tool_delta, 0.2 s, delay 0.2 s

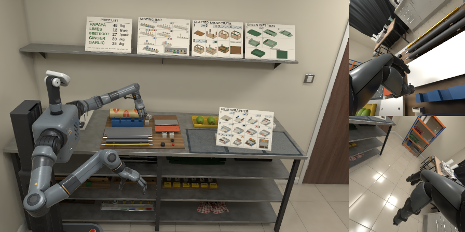R -160 944 1103, 0 100 0, 100 0 3, 96, tips 17 -13 122, 29 106 123, 6 107 125, -18 107 121. L -221 999 2048, 18 98 7, -41 1 91, 36, tips 17 -21 123, 26 -73 125, 6 -73 125, -15 -73 121. Base. Camera 1131, 2 43 90, 100 -6 0

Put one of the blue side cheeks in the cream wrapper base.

R500500500t500500500r500500500 L582564497506496530499t500500500i500500500m500501500r500500500 B500500500
